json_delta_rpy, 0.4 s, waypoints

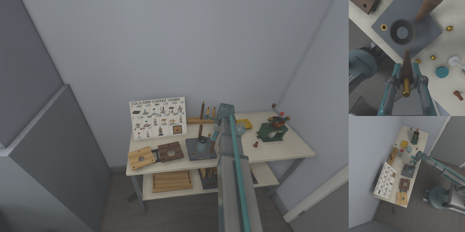R 680 -171 186, 7 8 -99, 77 -64 0, 21. Camera 40 160 921, 76 -9 -64, -11 -99 0

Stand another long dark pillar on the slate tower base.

{"arm": {"position": {"x": 0.1, "y": 0.0, "z": -11.6}, "grip": 0.11}}
